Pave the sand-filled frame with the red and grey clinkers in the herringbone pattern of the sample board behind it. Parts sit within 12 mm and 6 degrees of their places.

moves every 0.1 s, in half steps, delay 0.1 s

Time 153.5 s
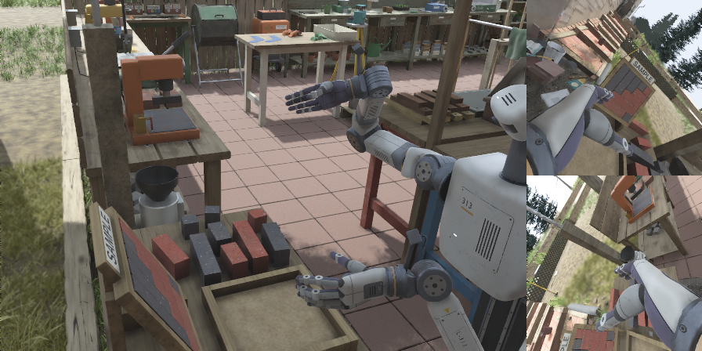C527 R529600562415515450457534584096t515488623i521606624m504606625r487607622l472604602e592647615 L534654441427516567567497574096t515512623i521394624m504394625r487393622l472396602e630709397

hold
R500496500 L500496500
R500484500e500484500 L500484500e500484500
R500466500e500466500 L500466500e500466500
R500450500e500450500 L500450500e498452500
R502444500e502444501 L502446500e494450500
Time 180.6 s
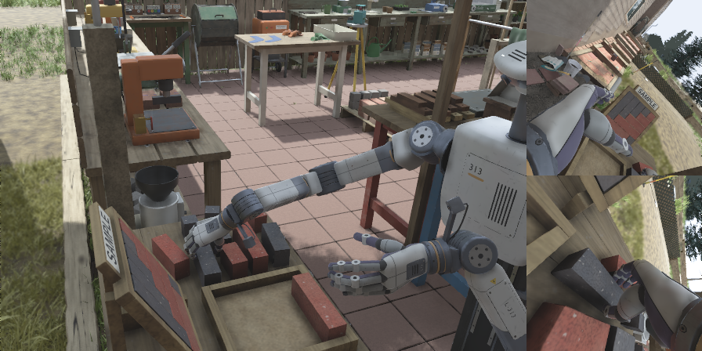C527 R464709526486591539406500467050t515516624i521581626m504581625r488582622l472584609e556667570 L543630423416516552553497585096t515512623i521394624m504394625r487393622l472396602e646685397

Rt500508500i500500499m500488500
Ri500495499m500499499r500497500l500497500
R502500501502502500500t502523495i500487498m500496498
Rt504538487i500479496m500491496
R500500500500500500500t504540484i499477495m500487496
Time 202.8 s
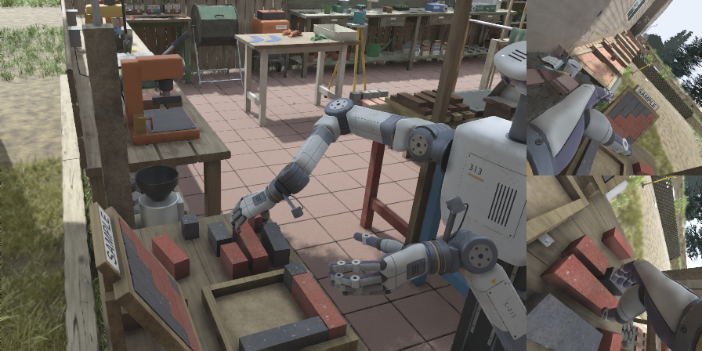C527 R496698547486592538406500466059t515510624i521583625m504583625r487584622l472586609e568627605 L543630423416516552553497585096t515512623i521394624m504394625r487393622l472396602e646685397

R504514499498500499500
R506528499
R504538499
R502540500
R500534500
R500524500t500501500r500497500l500497500
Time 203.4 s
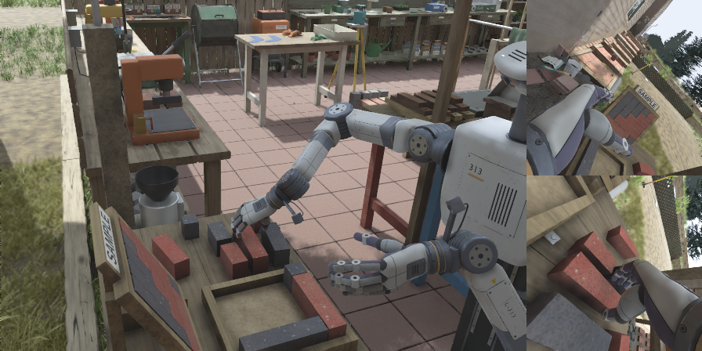C527 R497706547487592537406500466059t515510624i521583625m504583625r487584622l472586609e568633604 L543630423416516552553497585096t515512623i521394624m504394625r487393622l472396602e646685397

R500514500t500508500i500496500m500498500
R500508500t500503500i500497500
R500504500t500510500i500495500m500497500
Rt500498500i500499500m500499500
hold
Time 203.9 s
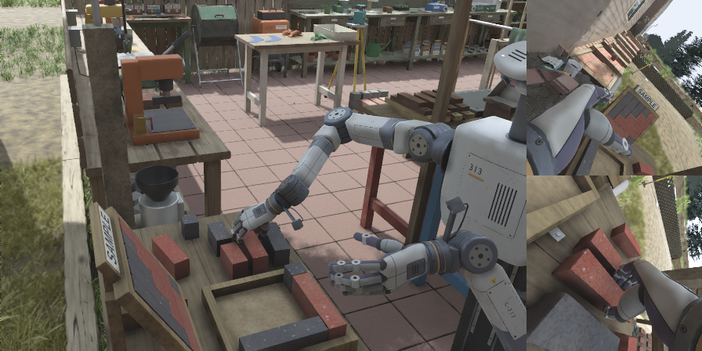C527 R497709547487592537406500466051t515515624i521581625m504581625r487581622l472583609e568634604 L543630423416516552553497585096t515512623i521394624m504394625r487393622l472396602e646685397

Rt500498500m500494500r500494500l500494500
Rt500507500i500496500m500498500
Rt502525495i500487498m500494498
Rt503539488i499479496m500490497
R500496500t504542485i499476495m500488497
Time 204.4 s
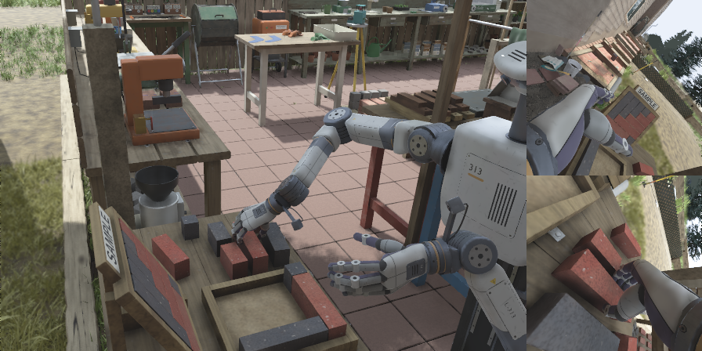C527 R497709547487592537406500466046t515518624i521579625m504580625r487576622l472578609e568635604 L543630423416516552553497585096t515512623i521394624m504394625r487393622l472396602e646685397

R500480500t504542484i499474494m500485497r500498500l500498500
R498460500i499473494m500484497r500497500l500497500
R499426496i499472493m500483496l500497500
R503396487
R517380461
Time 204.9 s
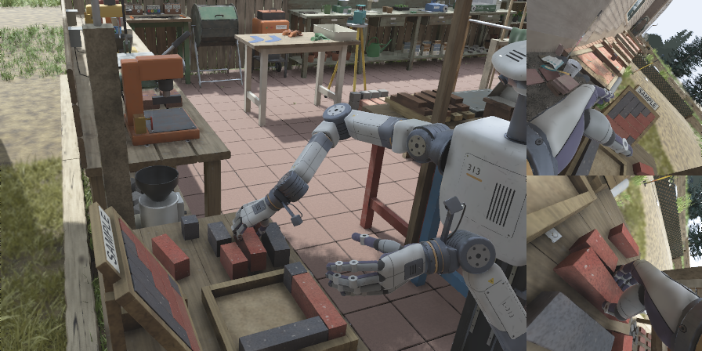C527 R497701547487592537406501466044t518521624i520580626m503579626r487573622l472575609e568626605 L542631424416517552553497585096t515512623i521394624m504394625r487393622l472396602e646685397

R529392437
R537420410500498500500
R542448398t500541483m501485495
R544466390
R548474387500498502500
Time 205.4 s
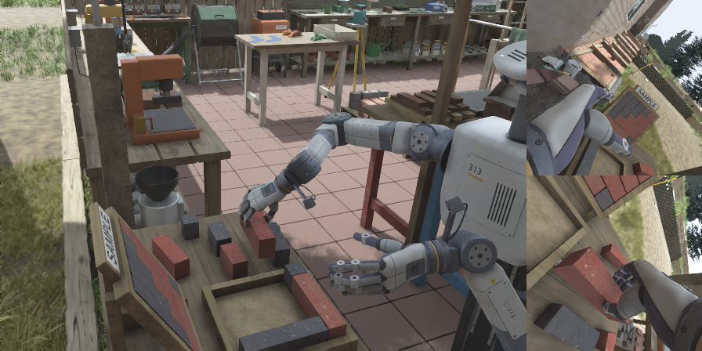C527 R503683531487592537406501465044t518521624i520579626m503579626r487573622l472574609e565640599 L543630423416517552552497585096t515512623i521394624m504394625r487393622l472396602e646685397

R551482384
R551486384
R549490384500498500500
R546492389
R544492396t499540483i500472493e469526392
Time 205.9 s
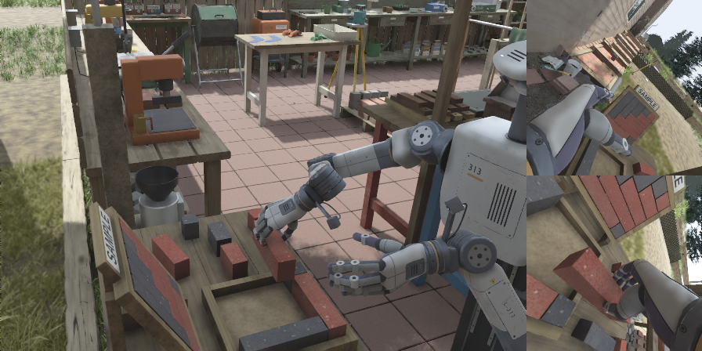C527 R516680500486592537407500464044t517521624i521580626m504579626r487573622l472574609e552665566 L543630423416517552552496585096t515512623i521394624m504394625r487393622l472396602e646685397

R542492405e455482419
R532490432e452452450
R520490458e462454472
R511492479e478470487
R507494488e488484493
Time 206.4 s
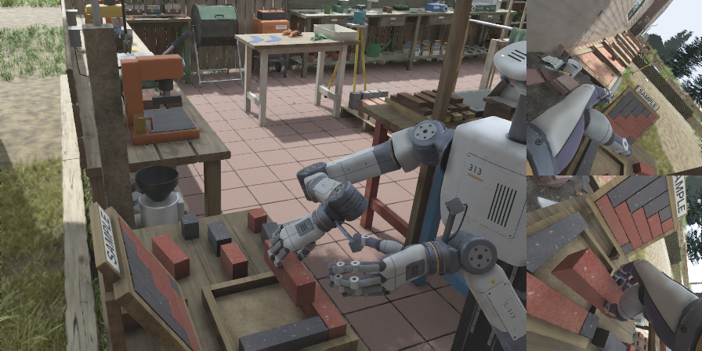C527 R523680482486592537407500464044t515521624i522579626m504580626r487573622l472574609e544659552 L543631423416516552552496585096t515512623i521394624m504394625r487393622l472396602e646686397

hold
hold
hold
hold
hold
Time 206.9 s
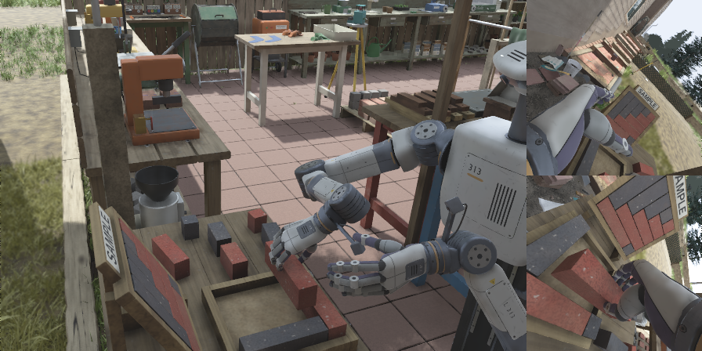C527 R524681481486592537407500464044t515521624i522579626m504580626r487573622l472574609e543658552 L543630423416516552553496585096t515512623i521394624m504394625r487393622l472396602e646685397

hold
hold
R506488499
Re496492501
Rt503540484m500483496
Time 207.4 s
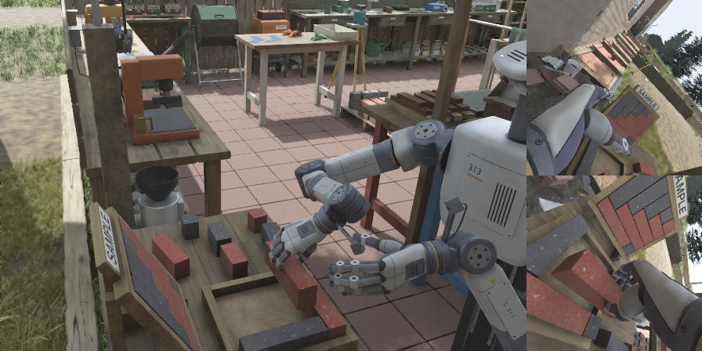C527 R524681481486592537407500464044t515521624i522579626m504580626r487573622l472574609e543658552 L543631423416516552553496585096t515512623i521394624m504394625r487393622l472396602e646685397

hold
hold
R500508498504500499500
R500524498505502497500
R499536494505502495500
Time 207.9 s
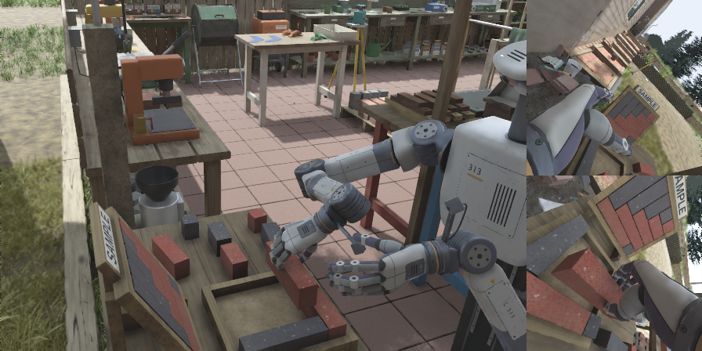C527 R523682481487592538407502464044t515521624i522579626m504580626r487573622l472574609e543658552 L543630423416516552553497585096t515512623i521394624m504394625r487393622l472396602e646685397

R499536490504500493500e503508495
R499532490502500493500e502506493
R500524492502500493500e503508495
R501522496503500495500e503510497
R501518498503500495500e502506500
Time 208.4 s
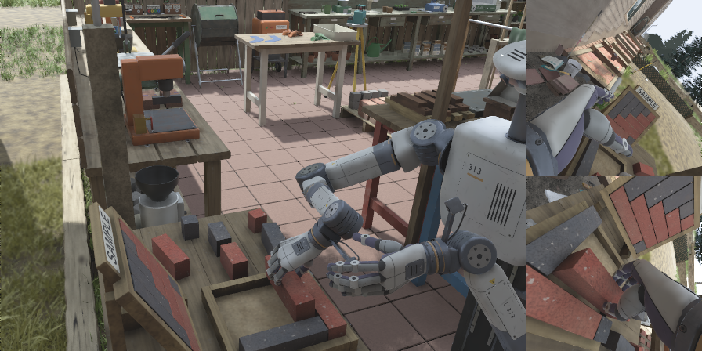C527 R523692480493591541407509465044t516521624i522579626m504580626r487573622l472574609e545661551 L543631423416516552553496585096t515512623i521394624m504394625r487393622l472396602e646685397

R501520498503500495500e502506500
R501520498501500496500e504506499
R504522499501500496500e504508501
R506518500501500496500e504506501
R506514500e502506501
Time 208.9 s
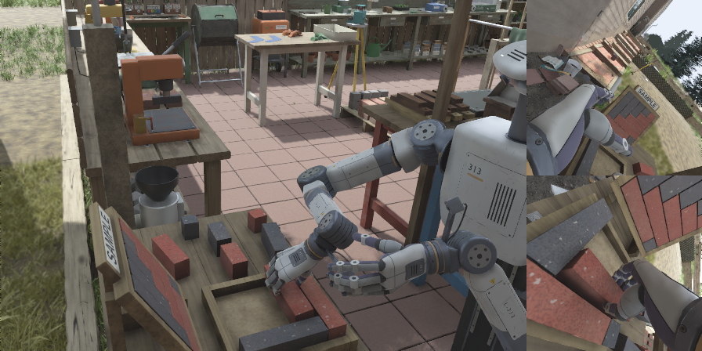C527 R523700480497591542407513465044t516521624i522580626m504580626r487573622l472574609e546663551 L543631423416516552553497585096t515512623i521394624m504394625r487393622l472396602e646685397

R504506499e502504501
R502500500e500502500
Re500498498
hold
hold
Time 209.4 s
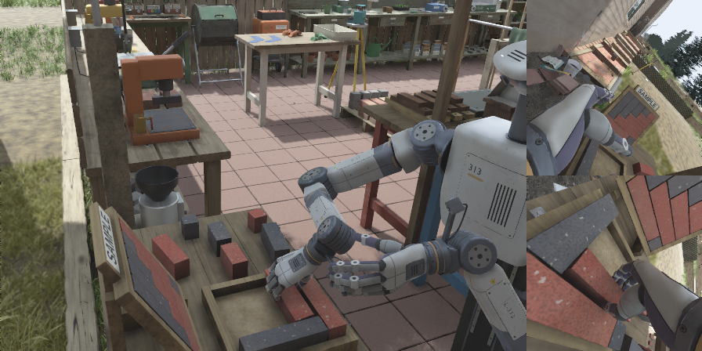C527 R523702480498591542408514465044t516521624i522580626m504580626r487573622l472574609e547664551 L543630423416516552553497585096t515512623i521394624m504394625r487393622l472396602e646685397

hold
R502502501t501522495i499486498m500491498
Rt500499500i500499500m500499500
Rt500498500i500502500m500502500r500502500l500502500
Rt500496500i500504500m500504500r500505500l500505500
R504502501t500489500i500504500m500504500r500508500l500507500
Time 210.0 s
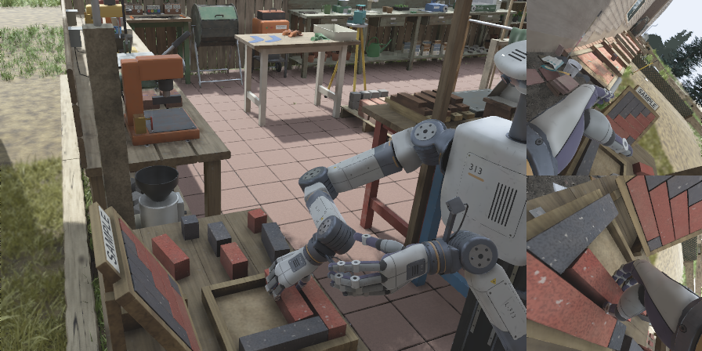C527 R523702480497591542407514465047t515520624i522582626m504583626r487574622l472575609e547664551 L543630423416516552553497585096t515512623i521394624m504394625r487393622l472396602e646685397

Ri499504500m500503499l500506500
R504500501t500486500i499502500m500501499r500505500l500505500
R504496501t500485500i499497499m500497499
R505490503t500483500i500497500m500498500r500503500l500503500
R507484502t500483500l500502500
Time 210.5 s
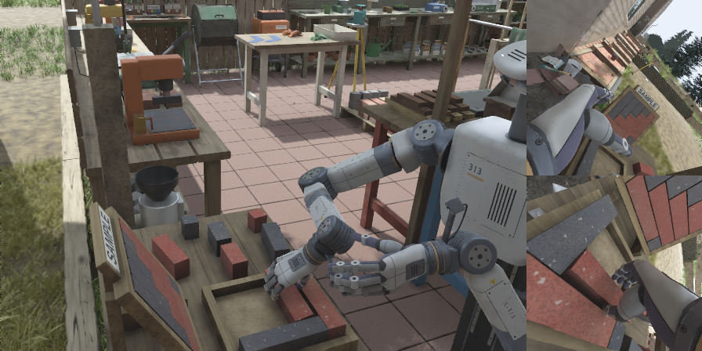C527 R523702480497591542407514465052t515517624i521584625m504584625r487582622l472584609e546664551 L543631423416516552553496585096t515512623i521394624m504394625r487393622l472396602e646685397

R506474507t500484500l500502500
R501460510t500502500
R494458533499502502500t500508501i500498500m500499500r500501500
R492468568499504504500t500506501i500501500m500501500
R492482599497506505500t500503500e513466600
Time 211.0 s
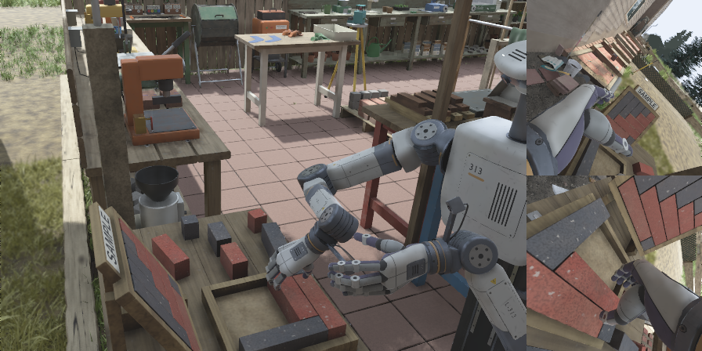C527 R523694484497591542407513465061t515507624i521582626m504583625r487584622l472587609e546660557 L543630423416516552553496585096t515512623i521394624m504394625r487393622l472396602e646685397

R492492614497506505500
R489498618497504505500i500501500r500501500l500501500
R488498616497504505500
R489498618497506505500i500501500m500501500
R489500618498506507500
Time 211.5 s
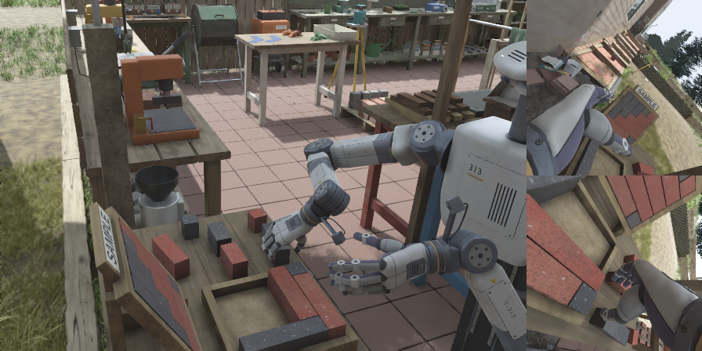C527 R520692513494592540405508469061t515509624i521584626m504585625r487585622l472588609e555646587 L543630423416516552553497585096t515512623i521394624m504394625r487393622l472396602e646686397

R489500620498506507500t500499500i500501500r500501500l500501500
R489500618497504505500
R489504612497504505500
R490514599497504505500
R494522576499504504500
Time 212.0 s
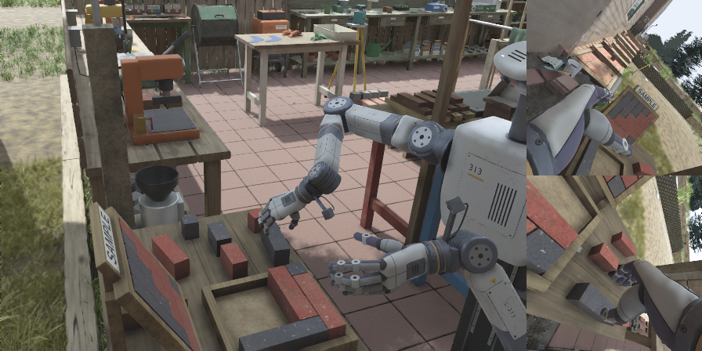C527 R518692539491592538404502473062t515508624i521585626m504585625r487586622l472589609e568622605 L543630423416516552553497585096t515512623i521394624m504394625r487393622l472396602e646686397

R495526547
R497524521499502502500
R498518507
hold
hold
